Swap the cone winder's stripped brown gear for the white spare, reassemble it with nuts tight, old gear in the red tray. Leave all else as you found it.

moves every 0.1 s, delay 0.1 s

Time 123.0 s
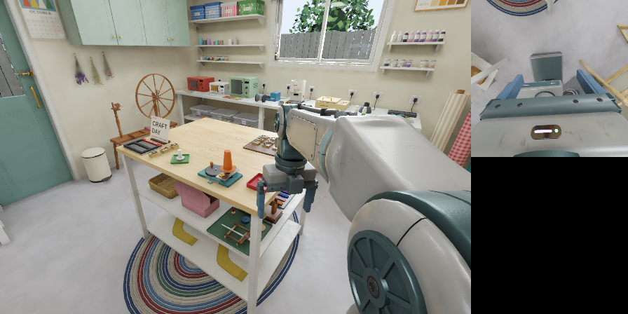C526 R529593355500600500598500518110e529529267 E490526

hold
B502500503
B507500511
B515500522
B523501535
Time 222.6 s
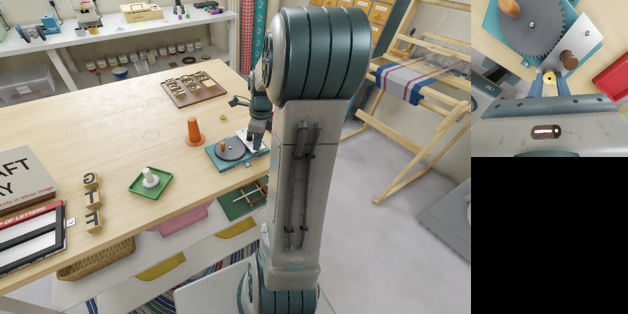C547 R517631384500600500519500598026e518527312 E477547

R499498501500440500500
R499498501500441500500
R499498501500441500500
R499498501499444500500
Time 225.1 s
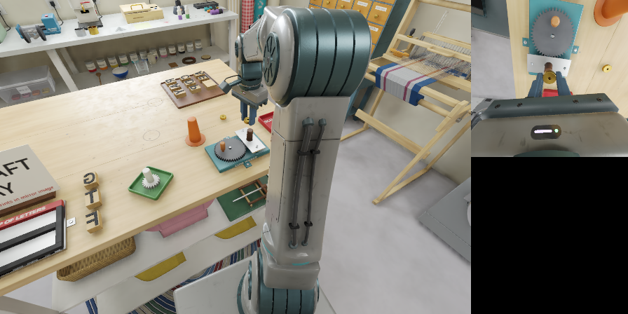C547 R507613397500600499437501578026e519528315 E477547

R472514539500529500500
R474520536500528500500
R477525531501529500500
R480529526501529500500
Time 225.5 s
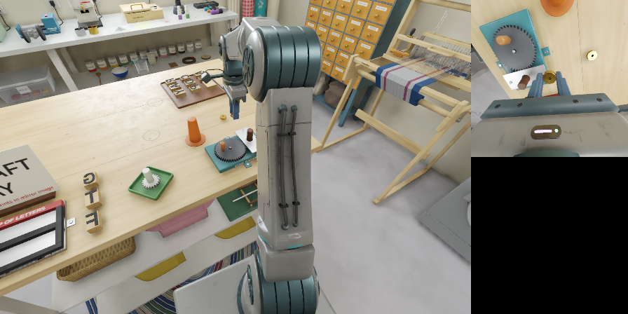C547 R496619412500600499473501596026e514537331 E477547

R485532520501529500500
R489534515500528500500
R493532510500528500500
R496530507500528500500
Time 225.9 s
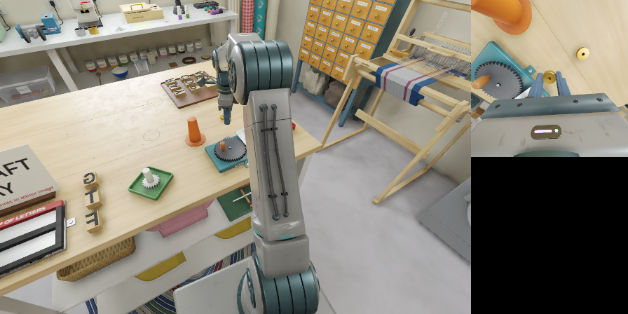C547 R490632419500600499514501599026e508545341 E477547

R498524504500524500500
R499518502501519500500
R499512501501511500500
R500509501500505500500
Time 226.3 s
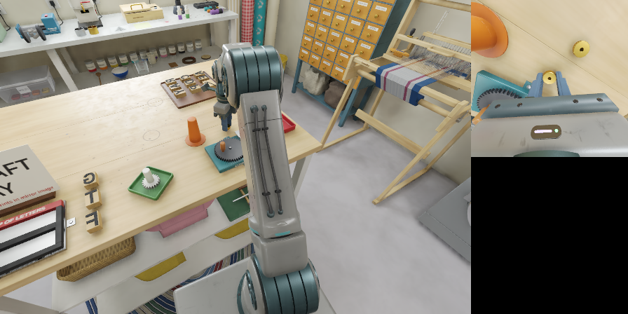C547 R490641420500600500544500590026e505548344 E477547

hold
R500503502
hold
hold
R500502501
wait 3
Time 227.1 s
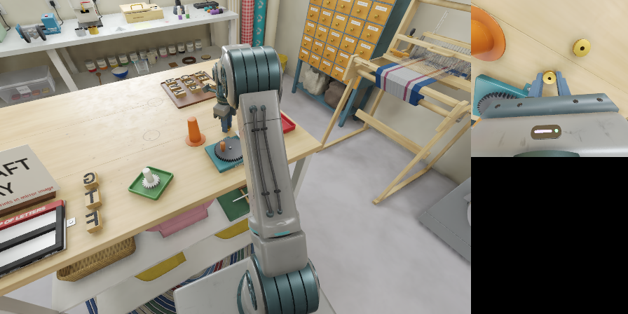C547 R490642420500600500546500589026e504549344 E477547

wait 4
R499502501500500500514
hold
hold
R500501502
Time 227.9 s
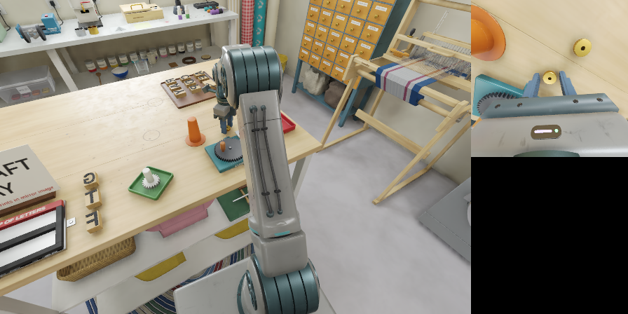C547 R490642420500600500546500589040e504549344 E477547

R500499502
R500493502
R500485501500501500500
R502477498500506500500
R507472493500511500500
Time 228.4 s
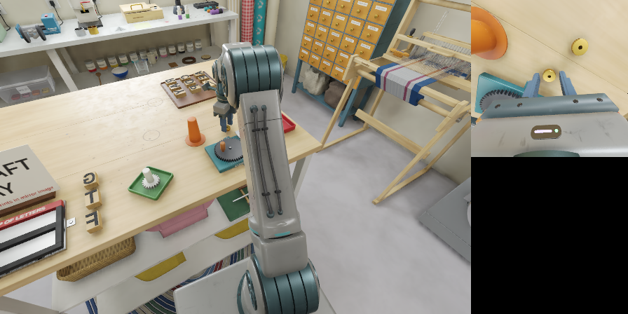C547 R490639420500600500546500589040e505548343 E477547

R517473482500516500500
R526479470499519500528
R533488462499520500500
R535497460500519500500
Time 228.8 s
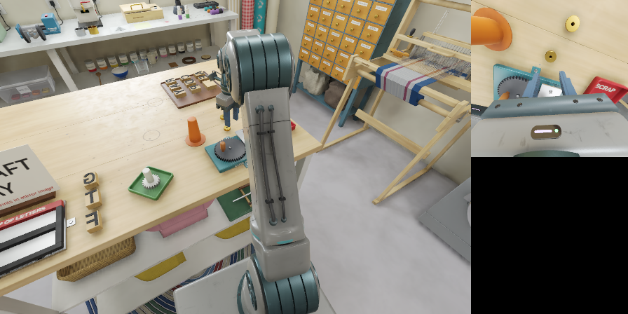C547 R496628413500600500563500578041e507540334 E477547

R531505464500519500500
R525509471499519500500
R515512483499516499500
R507512492499512499500
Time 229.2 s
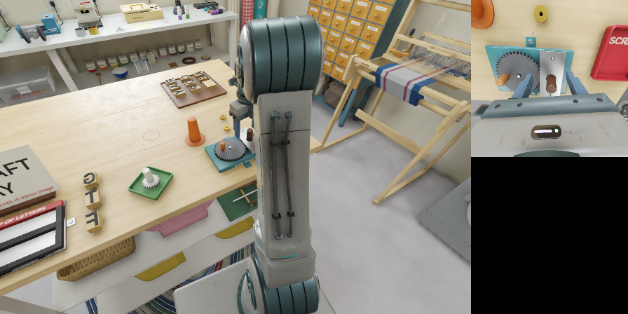C547 R509628398499600500582500558068e511532322 E477547

R501508498
R500504501500502500500
hold
hold
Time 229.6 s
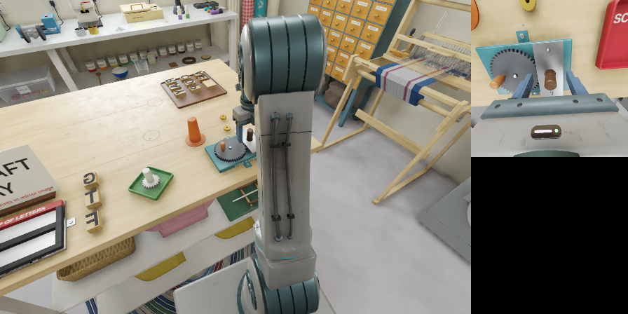C547 R511631395500600500588500548068e511531321 E477547

R500504501
R501507501
R501509502
R500508502
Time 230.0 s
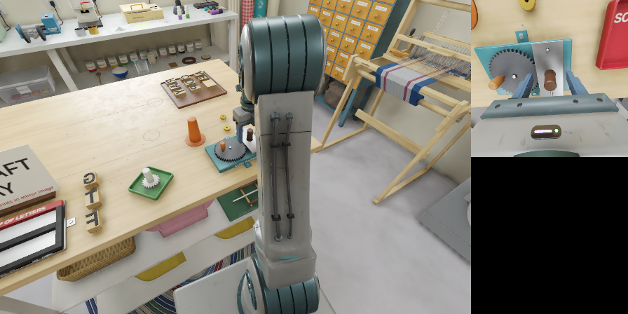C547 R511632395500600500588500548068e511531321 E477547

R499506501
hold
hold
R500501502500501500460
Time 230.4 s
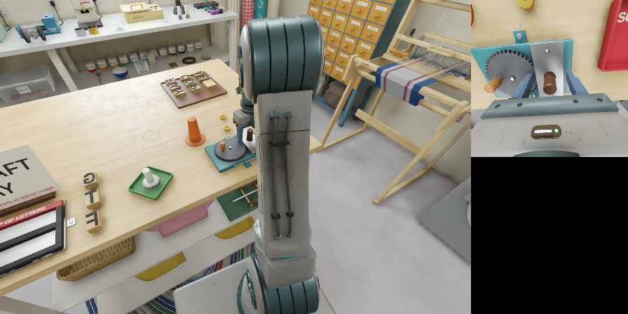C547 R511634395500600500588500548068e511532322 E477547

R500501501500501500460
R500501501499500500460
R500501501499500500490
R500502502500500500490
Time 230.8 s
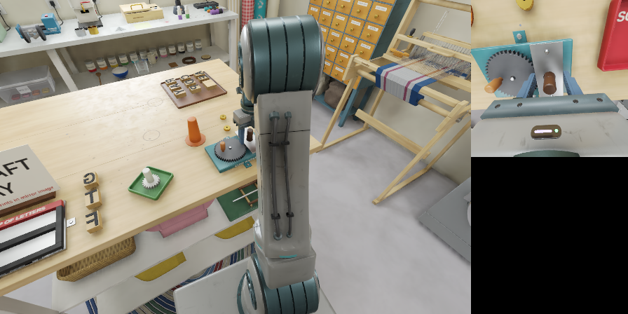C547 R511634395500600500588500548055e511532322 E477547

R500502501500500500490
hold
hold
hold
hold
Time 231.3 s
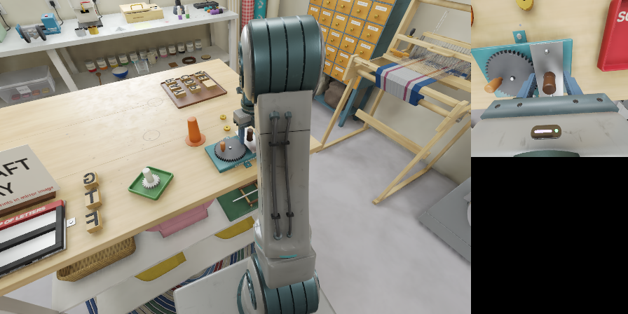C547 R511634395500600500588500548055e511532322 E477547

R499494501
R499485501
R500474502
R500468502
R499465503
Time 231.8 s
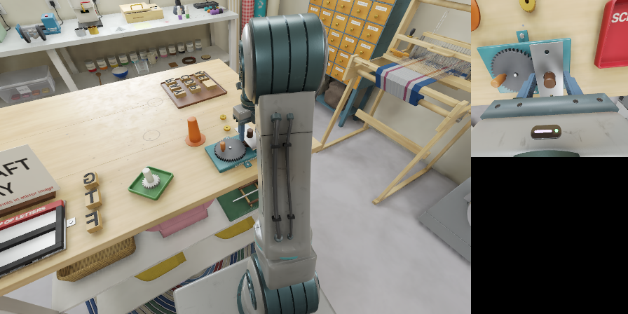C547 R511628395500600500588500548055e512531320 E477547

R498466507
R497474522
R495484539
R493494551
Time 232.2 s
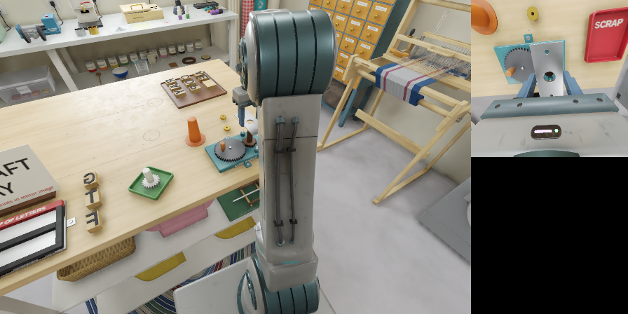C547 R511615397500600500588500548055e512530318 E477547

R493500553
R493505553
R493509553
R493515551
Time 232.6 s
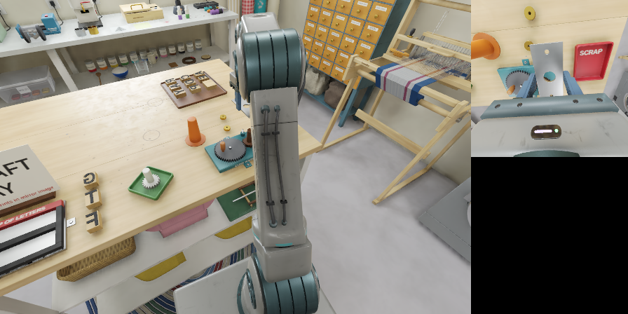C547 R508613419500600499588501548055e510541336 E477547

R494520546
R495527537
R496531528
R497535517
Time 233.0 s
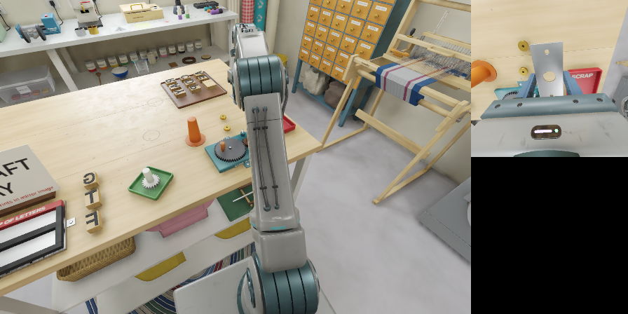C547 R506619435500600499588501548055e509557352 E477547

R498536509
R499534504
R500530502
R500523502
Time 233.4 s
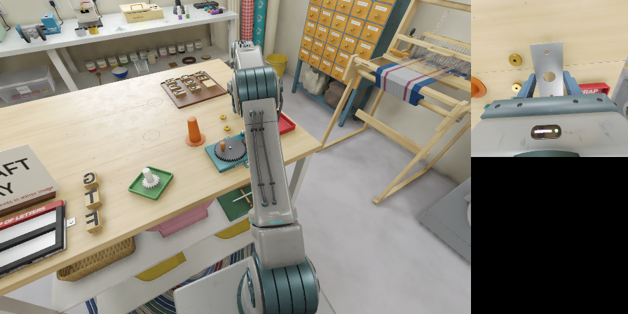C547 R505634441500600499588501548055e508563357 E477547

R500517502
R500512502
R500509501
hold
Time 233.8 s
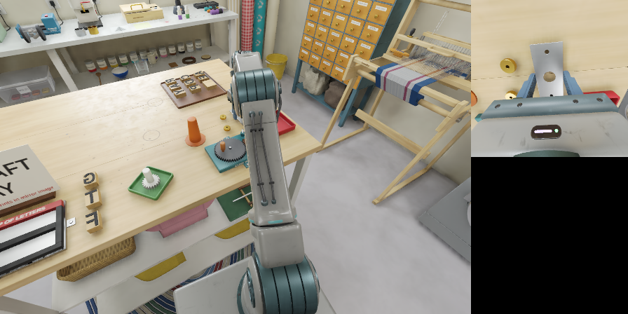C547 R505642441500600500588501548055e508565358 E477547

R499503502
hold
hold
R500502502
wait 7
R499502502500500500513
hold
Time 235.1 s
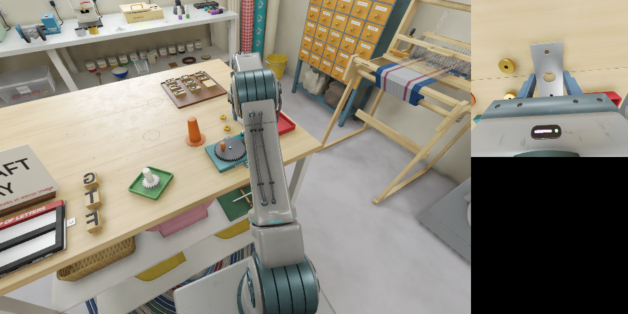C547 R505642441500600500588500548055e508565358 E477547

hold
hold
R500499502
R500493502
R500485501
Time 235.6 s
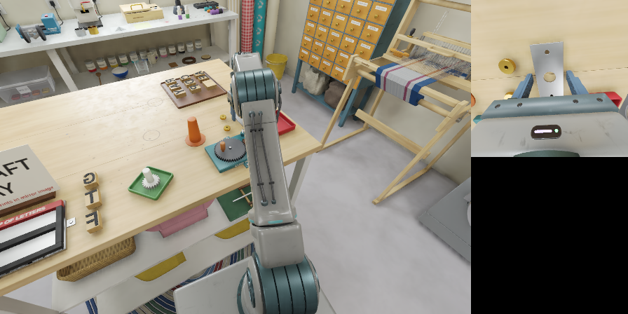C547 R505643441500600500588500548068e508565358 E477547

R500476498
R500471494
R501467488
R502468480
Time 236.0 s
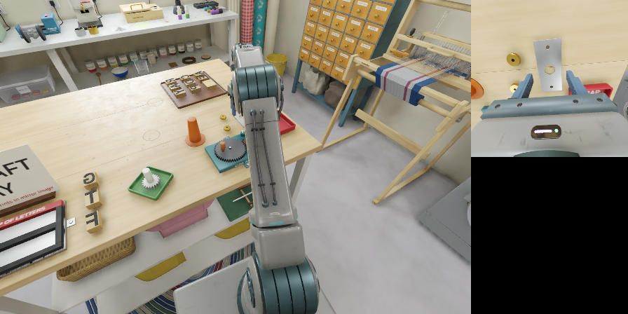C547 R505635440500600500588500548068e508561355 E477547

R504470471
R504475463
R505481456
R506487452499500500470
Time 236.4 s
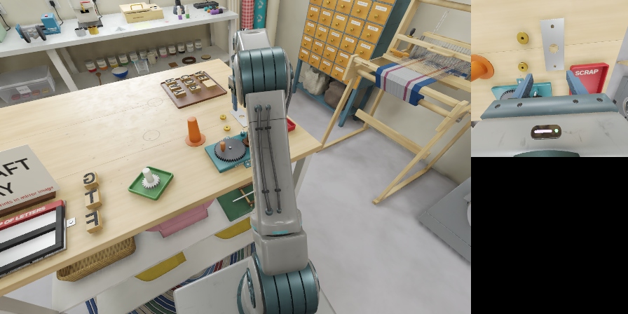C547 R507621428500600500588500548068e509548344 E477547

R507492448
R507497449
R506503454
R504508463
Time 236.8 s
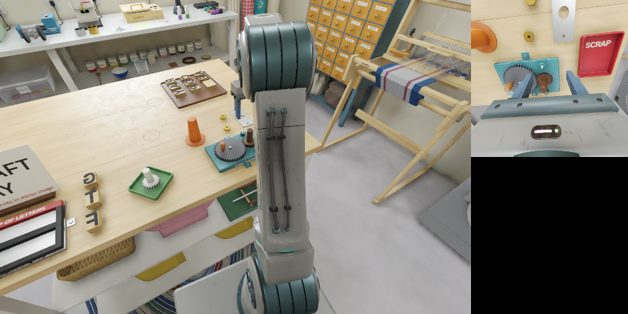C547 R509616407500600500588500548060e511534326 E477547

R502512477
R501512489
hold
R500504500
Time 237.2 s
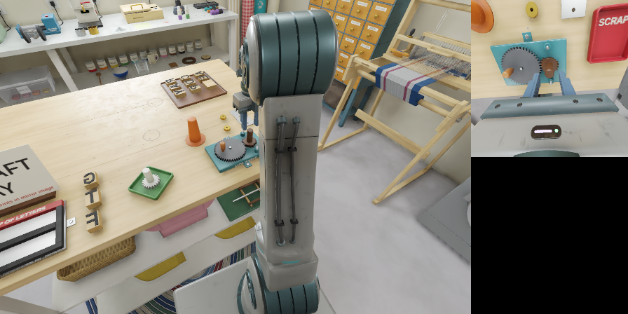C547 R511620396500600500588500548038e513529317 E477547

hold
hold
R500507502
R500514502
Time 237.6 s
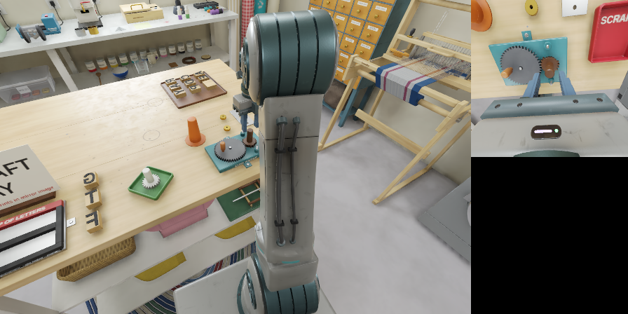C547 R511620395500600500588500548038e513529317 E477547

R499518502
R499517501
R499514501
R500511501
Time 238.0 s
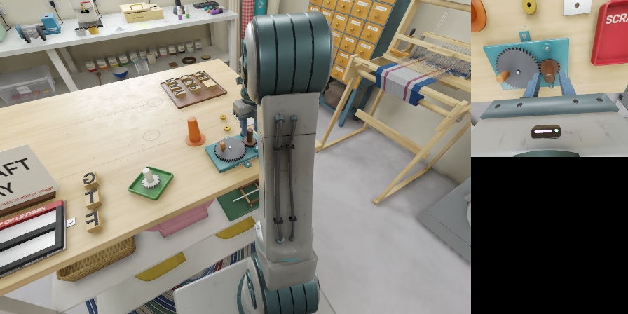C547 R511626395500600499588500548038e512530319 E477547

hold
R500503501
hold
R500502501500500500462
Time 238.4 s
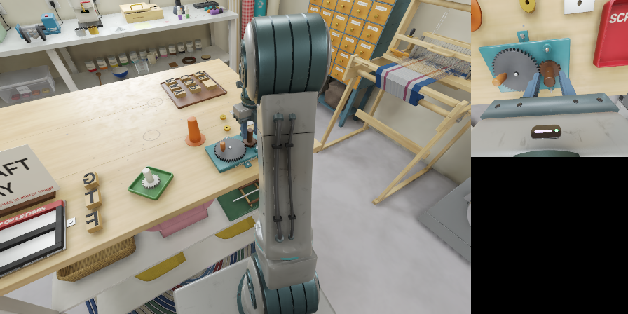C547 R511629395500600500588500548038e512531320 E477547

hold
hold
R499501502
hold
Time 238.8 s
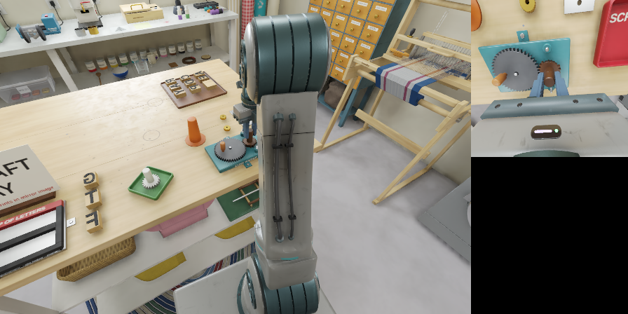C547 R511629395500600500588500548021e512531320 E477547

hold
hold
R500494501
R500485501
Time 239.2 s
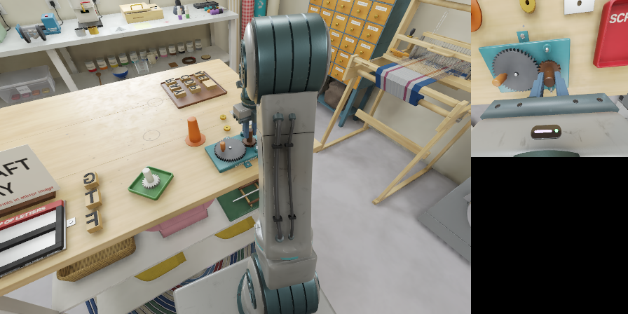C547 R511629395500600499588500548021e512531320 E477547

R500475501
R500470503
R506470509
R513475516
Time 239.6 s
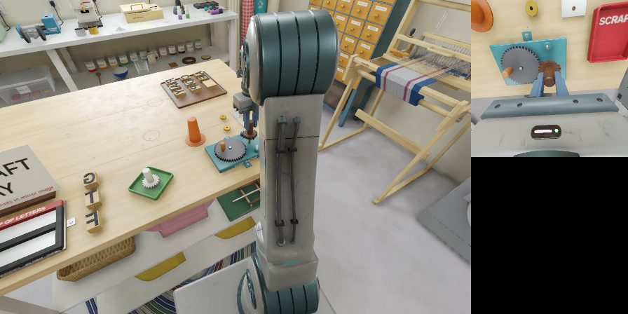C547 R511619395500600500588500548021e513529317 E477547

R523485526
R530493534
R533499539
R534502540
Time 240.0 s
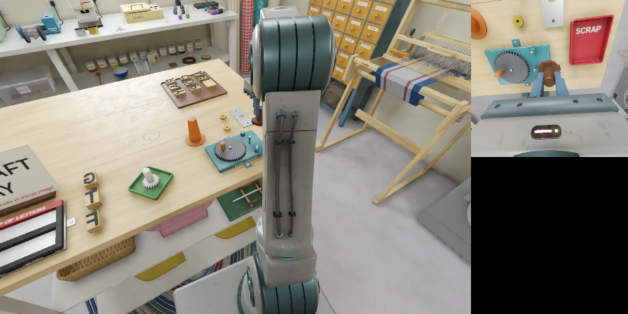C547 R521611406500600499588501548021e515532323 E477547

R534504539
R533507538
R529513534
R524521529
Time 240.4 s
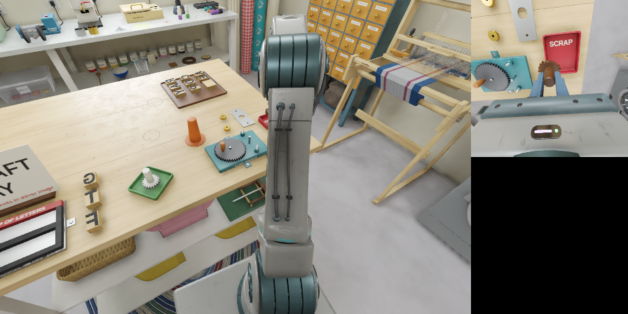C547 R535613422500600499588501548021e519541337 E477547

R515526519
R507527509
R501522503
R500517502
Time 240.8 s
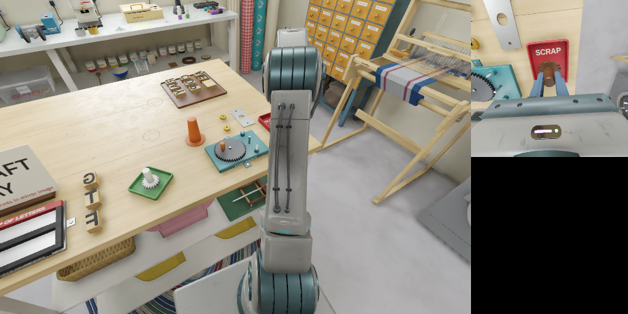C547 R540623428500600499588501548021e523549346 E477547

hold
R499504501
hold
hold
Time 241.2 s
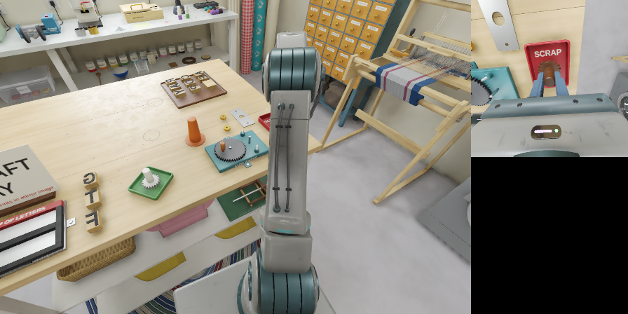C547 R540626428500600500588500548021e523550346 E477547

R500506501
R501511500
R501515500
R500514501
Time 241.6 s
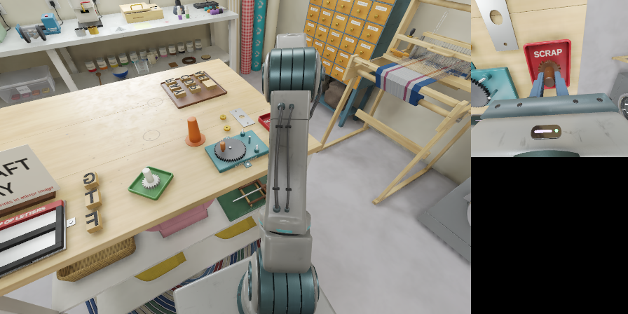C547 R541628427500600500588500548021e523550347 E477547

R500512501
R500509502
hold
hold
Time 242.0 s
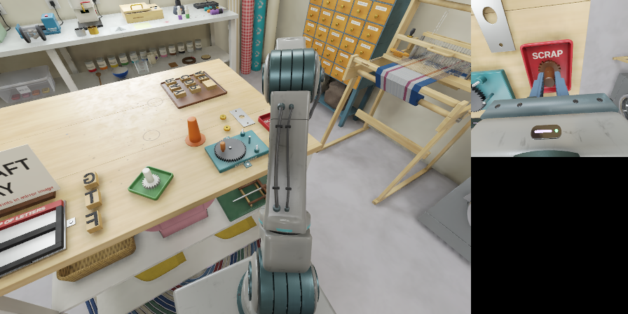C547 R541632427500600500588500548021e523551347 E477547

R499503501500500499517
hold
hold
hold
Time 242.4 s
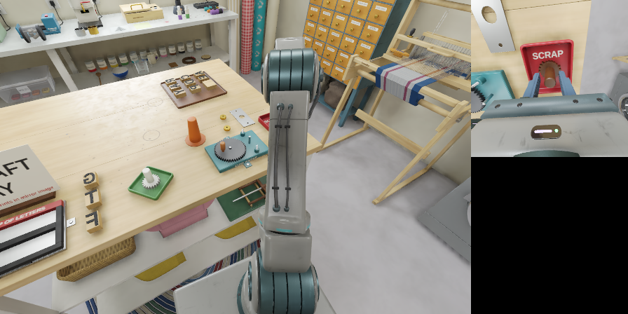C547 R540632427500600500588500548038e523550347 E477547

R500499502
R500493502
R500485501
R499476500
R496471499
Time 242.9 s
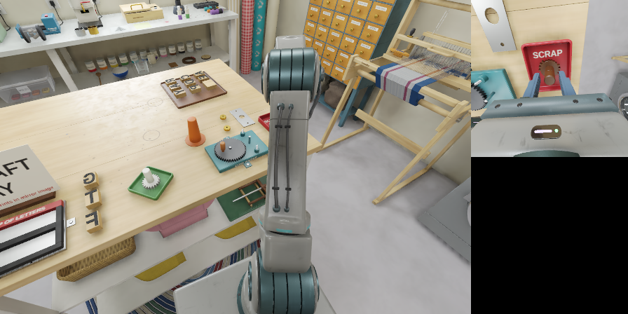C547 R541629427500600500588500548038e523550347 E477547

R484473492
R470479482
R459488475
R455495471
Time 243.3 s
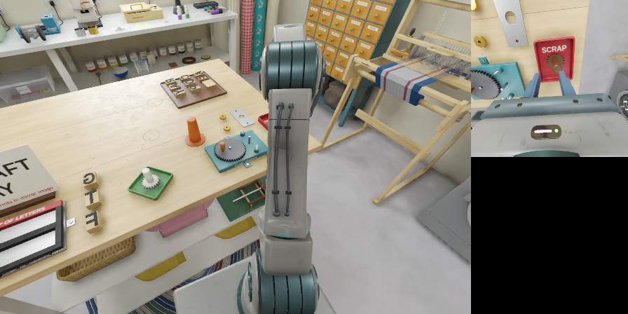C547 R535618423500600500588500548038e520544341 E477547

R454500471
R454501470
R454501470
R454501470
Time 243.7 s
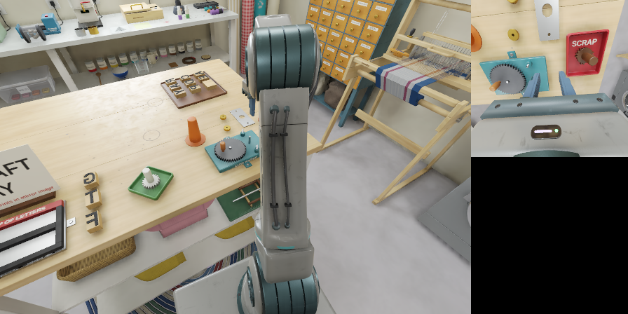C547 R516617411501600500588499548038e513536329 E477547

R453501470
R453502470
R453502471
R454501471500500501500
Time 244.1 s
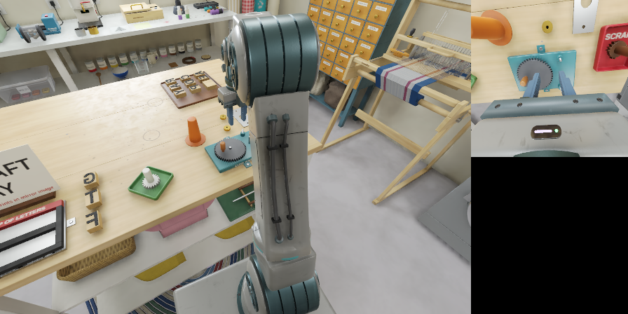C547 R497617398501600500588499548038e508531319 E477547

R453501470
R454501470
R453501471
R453501471
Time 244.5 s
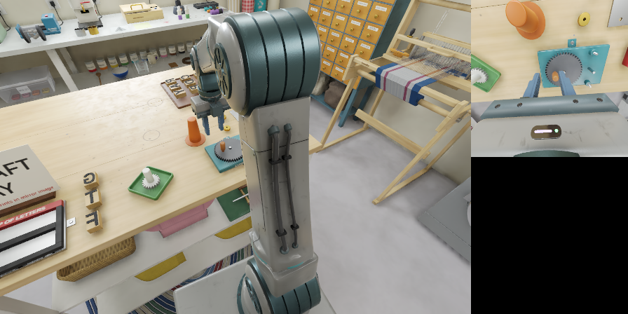C547 R478617385500600500588500548038e505528311 E477547

R453501470
R454502470
R454502470
R453501470
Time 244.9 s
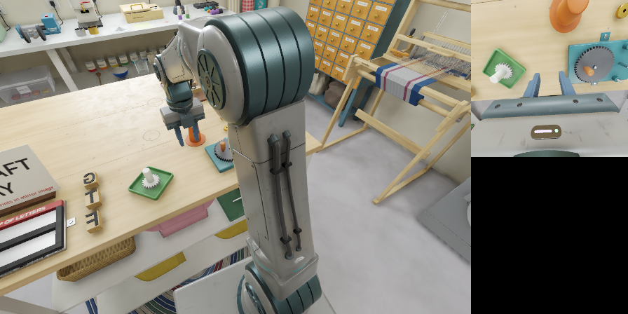C547 R459617373500600500588500548038e501527306 E477547

R453502470
R454503472
R460508475
R468512480
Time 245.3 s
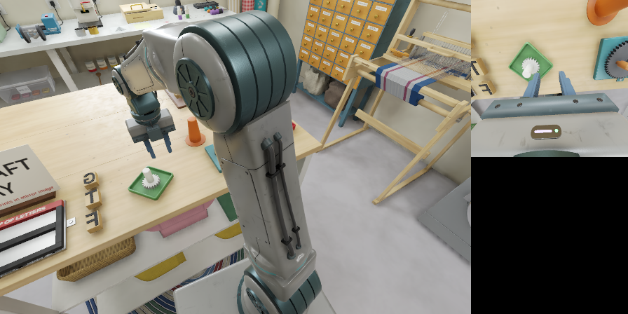C547 R443617362500600500588500548038e496527304 E477547

R480513488
R490512495
R497509499
hold
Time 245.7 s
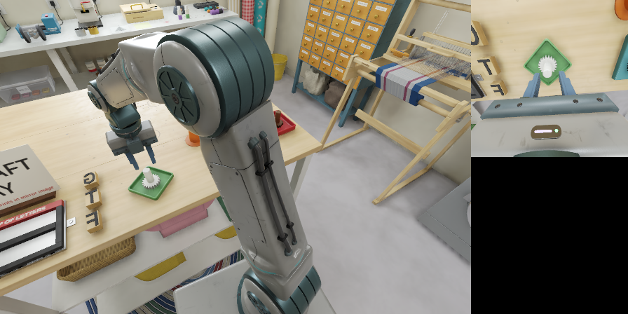C547 R432621354500600500588500548038e492529305 E477547

hold
hold
R499508499
R498516497
R498521498
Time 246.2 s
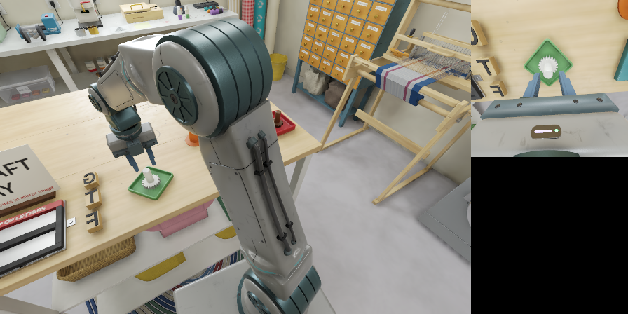C547 R431623354500600500588500548038e491529305 E477547

R499521500
R500518501
R500513501
hold
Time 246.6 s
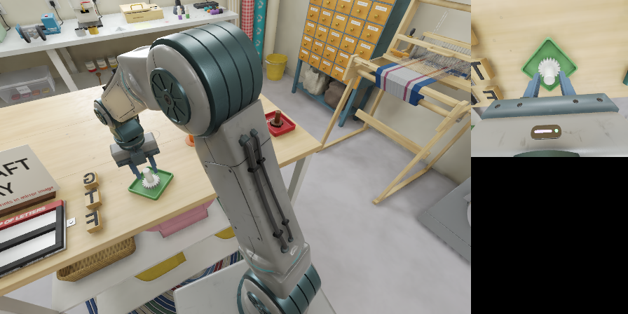C547 R431631353500600500588500548038e489530307 E477547

hold
hold
R499502501500500500462
hold
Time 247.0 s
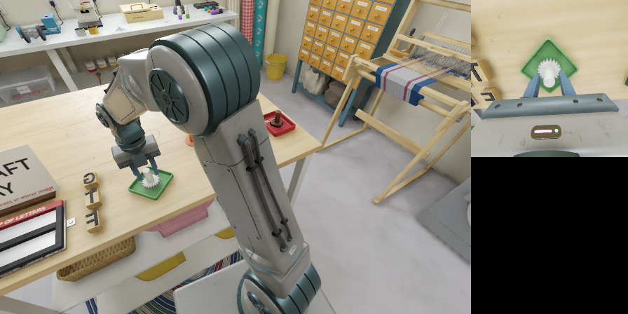C547 R431632353500600500588500548038e489530308 E477547

hold
hold
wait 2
R500493501
R500484502
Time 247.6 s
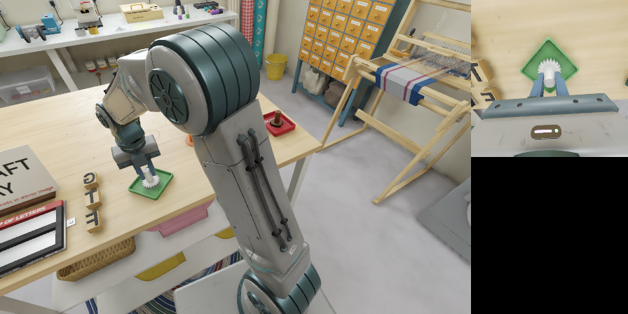C547 R431632353500600500588500548021e489531308 E477547

R501475502
R504470504500499500500
R513469508
R523472514499499500500
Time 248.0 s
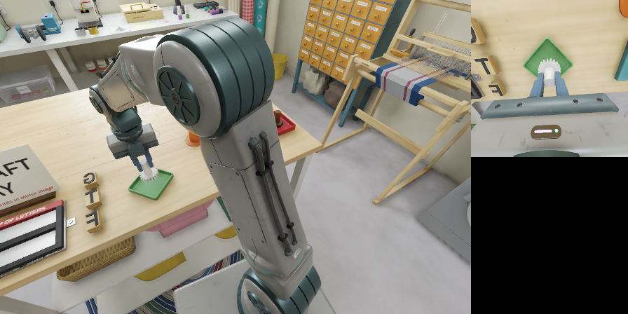C547 R432621353500600500587500549021e492529305 E477547

R534480520
R542487524
R546493526500499499500
R547497526
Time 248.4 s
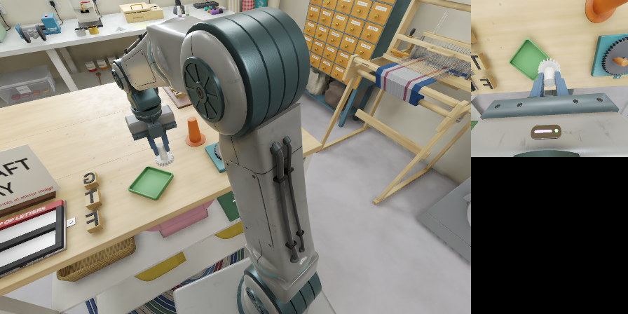C547 R447613361500600500587501549021e499526302 E477547

R547500527500499500500
R548501527
R548502527500499500500
R547501527
